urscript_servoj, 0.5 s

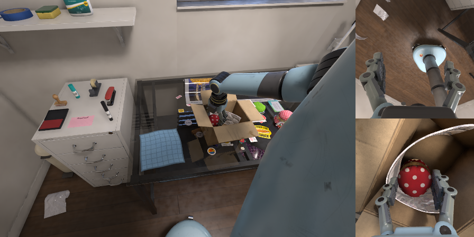R joints -8 34 66 30 -61 -94, 263 -556 88, -1 -14 -99, -99 13 0, 64. L joints 26 0 88 0 -115 0, 500 241 349, 0 0 -100, 0 -100 0, 104. Torso joints 725. Camera 118 -63 642, 40 -53 -75, -80 -60 0
servoj([-0.1389, 0.6008, 1.1453, 0.5301, -1.0724, -1.6328]) # right
rq_move(97) # right
servoj([0.4592, -0.0011, 1.5429, -0.0013, -2.0025, -0.0004]) # left
rq_move(0) # left
set_torso([0.725])

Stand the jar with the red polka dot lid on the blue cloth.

servoj([-0.1699, 0.6251, 1.2125, 0.5446, -1.1045, -1.6012]) # right
rq_move(156) # right
servoj([0.4583, -0.0001, 1.5448, 0.0000, -2.0031, -0.0003]) # left
